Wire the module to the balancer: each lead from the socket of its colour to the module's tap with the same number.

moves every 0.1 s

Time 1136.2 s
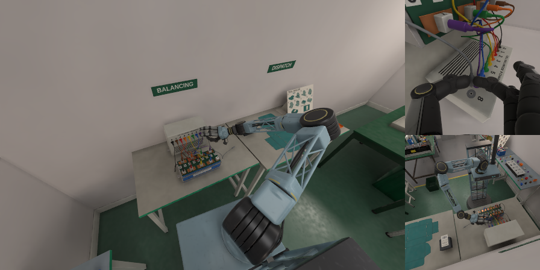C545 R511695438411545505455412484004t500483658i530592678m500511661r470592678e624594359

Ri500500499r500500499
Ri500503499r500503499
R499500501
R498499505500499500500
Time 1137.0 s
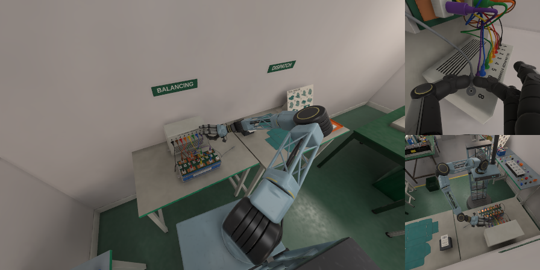C545 R509695444411545501455412484004t500483658i530593676m500511661r470594676e619594364

R495499512
R496500508
R497500505
R499500503
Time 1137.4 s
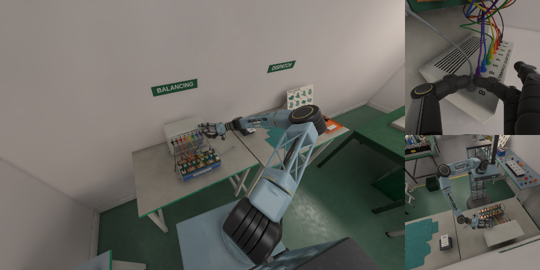C545 R507695447411545501456412483004t500483658i530594676m500511661r470594676e616596367

hold
Rt500511494i500501500m500482488r500501500
Rt500513492m500479485
Rt500515490m500476482
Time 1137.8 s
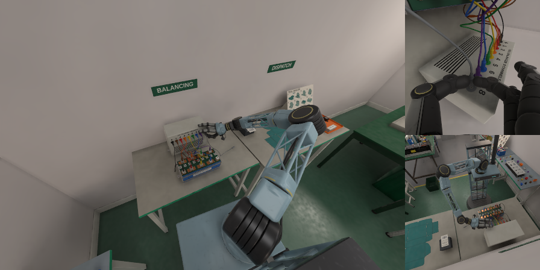C545 R507695448411545501456412483004t500483658i530595676m500511661r470595676e616596367

R499500502t500517489m500473480
R498500504t500519488m500470477
R496500506t500519487
R496500508
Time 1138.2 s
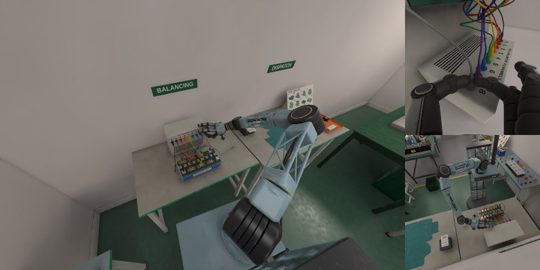C545 R506695449411545501456412483004t500483658i530595676m500511661r470595676e616596368

R496500508
R496500508
R496500508
hold
